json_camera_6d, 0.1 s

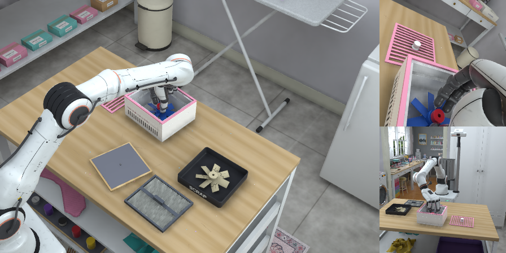R -108 -84 1821, -3 70 71, -35 -68 65, 30, tips 21 40 177, 34 92 178, 9 92 178, -14 57 94, -30 56 84. Base. Camera 1318, 6 -70 -71
{"arm": {"position": [-0.108, -0.084, 1.821], "rotation": [-0.937, 0.229, -0.265, -0.349, -0.675, 0.650], "gripper": 0.030, "thumb": [0.021, 0.040, 0.177], "index": [0.034, 0.092, 0.178], "middle": [0.009, 0.092, 0.178], "ring": [-0.014, 0.057, 0.094], "little": [-0.030, 0.056, 0.084]}, "base": [0.000, 0.000, 0.000]}

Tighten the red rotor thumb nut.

{"arm": {"position": [-0.108, -0.083, 1.821], "rotation": [-0.799, 0.402, -0.447, -0.600, -0.592, 0.539], "gripper": 0.023, "thumb": [0.021, 0.046, 0.177], "index": [0.034, 0.088, 0.178], "middle": [0.009, 0.087, 0.178], "ring": [-0.014, 0.058, 0.094], "little": [-0.030, 0.056, 0.083]}, "base": [0.000, 0.000, 0.000]}
